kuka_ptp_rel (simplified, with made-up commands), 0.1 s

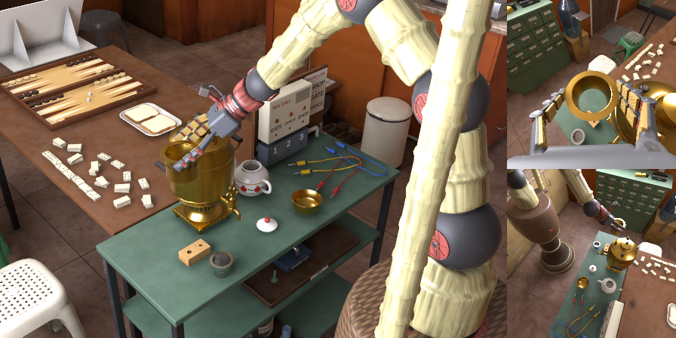R joints -3 20 30 90 77 39 59, 704 204 342, 36 63 -70, 87 -50 0, 102. Torso joints 327. Camera -384 671 1125, 69 -43 -58, -52 -86 2

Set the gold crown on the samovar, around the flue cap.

PTP_REL {A1 0.99, A2 0.30, A3 -1.92, A4 -0.88, A5 -2.85, A6 1.32, A7 3.56}
GRIP(91.3)
